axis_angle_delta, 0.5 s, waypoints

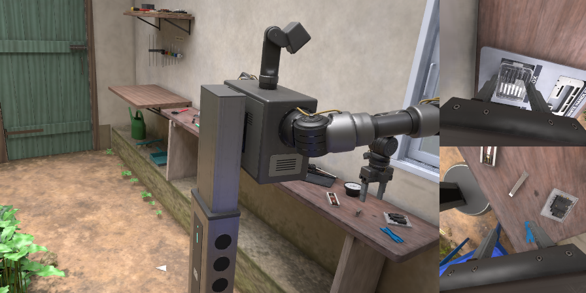R 440 -160 926, 0 0 -100, 100 -1 0, 68. L 446 695 837, 0 1 -100, -98 -20 0, 60. Base. Camera -533 -1081 1516, 34 88 -33, 94 -34 6

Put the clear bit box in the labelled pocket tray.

right position: 0.0 0.0 0.0
left position: 0.0 -0.1 0.0; gripper: 7.5
base: 0.0 0.0 0.0
